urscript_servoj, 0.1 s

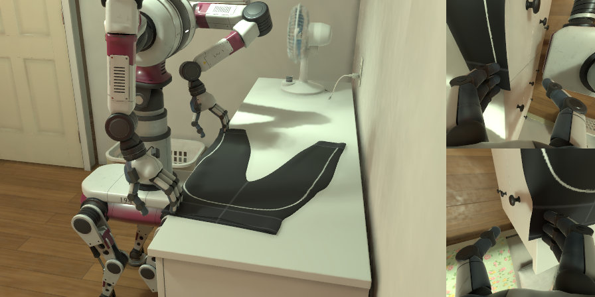R joints 152 49 -54 118 98 -24 -164, 290 -580 805, 35 0 -94, 94 0 35, 75, tips 0 -46 145, 23 48 147, 0 47 146, -23 46 147. L joints 101 -9 55 132 -125 -79 150, 290 -15 804, 36 0 -93, -93 -1 -36, 74, tips 0 48 145, 23 -43 146, 0 -44 147, -23 -45 146. Torso joints 195. Camera 682 -1517 1400, -21 89 -40, 97 23 0
servoj([2.6592, 0.8634, -0.9353, 2.0529, 1.7086, -0.4132, -2.8569]) # right
rq_move(104) # right
set_thumb([0.000, -0.046, 0.145]) # right
set_index([0.023, 0.048, 0.147]) # right
set_middle([0.000, 0.047, 0.146]) # right
set_ring([-0.023, 0.046, 0.147]) # right
servoj([1.7601, -0.1611, 0.9590, 2.3054, -2.1790, -1.3854, 2.6243]) # left
rq_move(105) # left
set_thumb([0.000, 0.048, 0.145]) # left
set_index([0.023, -0.043, 0.146]) # left
set_middle([0.000, -0.044, 0.147]) # left
set_ring([-0.023, -0.045, 0.146]) # left
set_torso([0.195])

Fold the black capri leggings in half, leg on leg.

servoj([2.6300, 0.8572, -0.9342, 2.0549, 1.7479, -0.4692, -2.8886]) # right
rq_move(125) # right
set_thumb([0.000, -0.040, 0.145]) # right
set_index([0.023, 0.043, 0.147]) # right
set_middle([0.000, 0.041, 0.146]) # right
set_ring([-0.023, 0.041, 0.147]) # right
servoj([1.7605, -0.1722, 0.9526, 2.3084, -2.1979, -1.4089, 2.6433]) # left
rq_move(125) # left
set_thumb([0.000, 0.040, 0.145]) # left
set_index([0.023, -0.038, 0.146]) # left
set_middle([0.000, -0.039, 0.147]) # left
set_ring([-0.023, -0.040, 0.146]) # left
